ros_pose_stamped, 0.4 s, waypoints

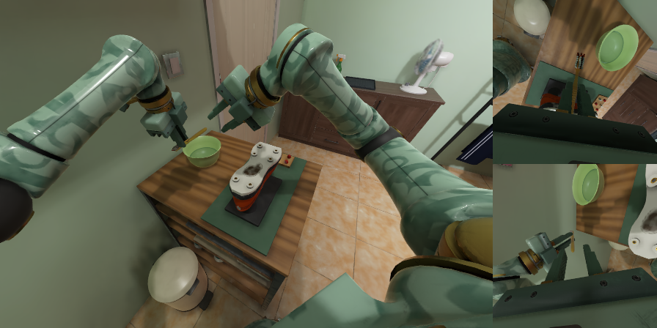R 498 -138 364, 61 45 -65, -38 -55 -74, 32. L 586 -46 282, 17 -19 -97, 74 -62 25, 11. Base. Head -26 43. Camera 151 -37 553, 66 -33 -68, -44 -90 0
right_pose: {position: {x: 0.4985, y: -0.1384, z: 0.3642}, orientation: {x: -0.850, y: 0.317, z: -0.228, w: 0.352}}
right_gripper: {position: 0.0323}
left_pose: {position: {x: 0.5859, y: -0.0463, z: 0.2816}, orientation: {x: 0.899, y: 0.418, z: 0.036, w: 0.122}}
left_gripper: {position: 0.0107}
base: {forward: 0.0000, left: 0.0000, turn_left: 0.000}
head: {pan: -0.458, tilt: 0.744}

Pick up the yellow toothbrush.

right_pose: {position: {x: 0.5004, y: -0.1195, z: 0.3608}, orientation: {x: -0.867, y: 0.253, z: -0.250, w: 0.350}}
left_pose: {position: {x: 0.5853, y: -0.0492, z: 0.2806}, orientation: {x: 0.899, y: 0.419, z: 0.031, w: 0.127}}
left_gripper: {position: 0.0000}
base: {forward: 0.0001, left: 0.0000, turn_left: 0.000}
